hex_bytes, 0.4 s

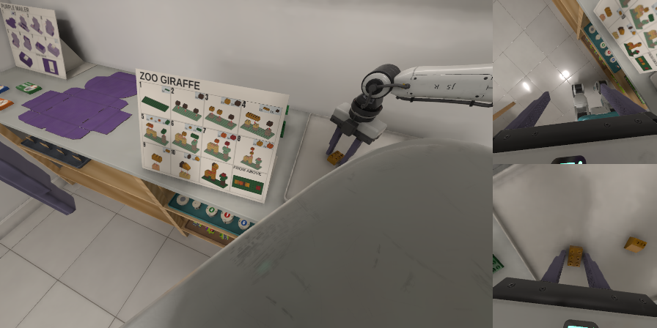R 306 474 410, 0 100 0, 59 0 -81, 45. L -277 204 61, 0 100 0, 80 0 60, 128. Base. Head -37 52. Camera 499, 0 78 62, 100 0 0

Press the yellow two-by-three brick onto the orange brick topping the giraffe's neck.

7FF8027F6800800800D74800800800800800800000800800800800800
